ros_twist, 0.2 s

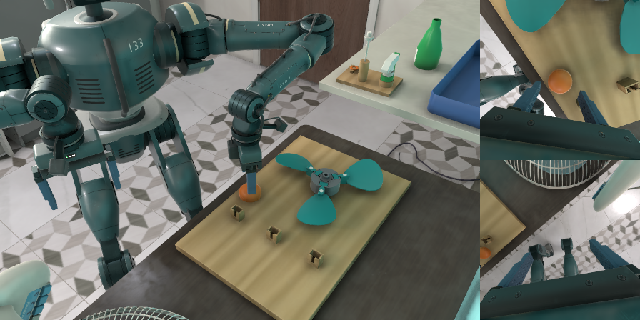R 393 -137 221, 0 0 -100, 0 -100 0, 110. L 359 226 76, 0 0 -100, 96 -28 0, 72. Base. Camera 1062 -96 779, -71 30 -64, 42 90 -4

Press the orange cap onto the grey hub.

right_twist: {linear: {x: 0.000, y: 0.000, z: 0.000}, angular: {x: 0.00, y: 0.00, z: 0.00}}
right_gripper: {position: 0.110}
left_twist: {linear: {x: -0.002, y: -0.004, z: -0.037}, angular: {x: 0.00, y: 0.00, z: 0.00}}
left_gripper: {position: 0.072}
cmd_vel: {linear: {x: 0.000, y: 0.000}, angular: {z: 0.00}}
